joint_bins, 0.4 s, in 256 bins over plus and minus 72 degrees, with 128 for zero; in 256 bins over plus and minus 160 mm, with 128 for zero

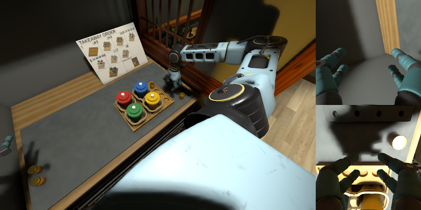R joints 44 90 -64 104 84 -71 -159, 386 -462 945, 1 -1 -100, -100 9 -1, 34, tips 19 -25 131, 19 25 131, -19 25 131, -19 -25 131. L joints 4 28 3 125 35 -53 -11, 573 245 1129, 91 -28 -30, -23 27 -94, 83, tips 19 50 131, 19 -49 131, -19 -50 131, -19 50 131. Torso joints 788. Base. Head -45 57. Camera 102 -51 1475, 38 -39 -84, -71 -71 0

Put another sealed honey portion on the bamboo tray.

129 143 118 137 132 139 123 78 128 128 128 128 128 128 128 128 128 128 128 128 128 128 128 128 128 128 128 190 128 128 128 128 128 128 128 128 128 128 128 128 128 128 128 128 128 128
